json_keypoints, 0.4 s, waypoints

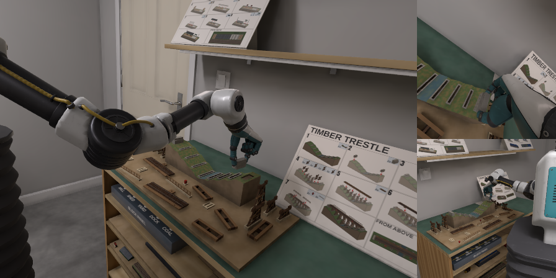R 492 -637 150, 0 -1 -100, 88 -48 0, 26, tips 15 18 124, 15 73 126, 7 45 63, -10 42 56, -22 42 51. Base. Camera -244 -770 462, 90 30 -32, 35 -93 9
{"arm": {"points": [491.7, -636.4, 270.2, 471.6, -626.0, 150.1, 511.9, -648.0, 150.2], "thumb": [14.8, 18.1, 124.3], "index": [15.3, 73.2, 125.6], "middle": [6.5, 45.2, 62.7], "ring": [-10.3, 42.1, 55.8], "little": [-22.0, 42.2, 50.7]}, "base": [0.0, 0.0, 0.000]}

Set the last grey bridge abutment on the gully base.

{"arm": {"points": [494.5, -668.7, 248.7, 480.8, -663.4, 128.6, 508.8, -676.8, 128.8], "thumb": [16.1, 39.1, 119.4], "index": [17.8, 51.7, 120.4], "ring": [-10.5, 42.1, 55.7], "little": [-21.6, 42.2, 50.6]}, "base": [0.0, -0.1, -0.002]}
